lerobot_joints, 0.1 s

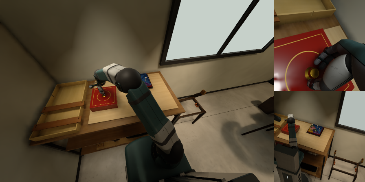R joints -31 42 80 37 7, 589 337 108, -27 -8 -96, 87 40 -28, 34, tips 15 22 124, 24 72 125, 6 72 125. Torso joints 581. Base. Camera 16 156 731, 64 -14 -75, -22 -98 0
{"j1.pos": -30.7, "j2.pos": 41.5, "j3.pos": 80.3, "j4.pos": 37.4, "j5.pos": 7.0, "grip.pos": 36, "thumb_x.pos": 14.6, "thumb_y.pos": 22.3, "thumb_z.pos": 123.9, "index_x.pos": 24.0, "index_y.pos": 72.0, "index_z.pos": 125.4, "middle_x.pos": 6.0, "middle_y.pos": 71.6, "middle_z.pos": 125.2, "t1.pos": 581.4, "forward.pos": 0.0, "left.pos": 0.0, "turn_left.pos": 0.0}

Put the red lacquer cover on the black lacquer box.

{"j1.pos": -30.8, "j2.pos": 42.3, "j3.pos": 80.7, "j4.pos": 36.1, "j5.pos": 7.1, "grip.pos": 36, "thumb_x.pos": 14.8, "thumb_y.pos": 22.0, "thumb_z.pos": 124.0, "index_x.pos": 24.0, "index_y.pos": 72.0, "index_z.pos": 124.7, "middle_x.pos": 6.0, "middle_y.pos": 71.7, "middle_z.pos": 125.1, "t1.pos": 581.4, "forward.pos": 0.0, "left.pos": 0.0, "turn_left.pos": 0.0}
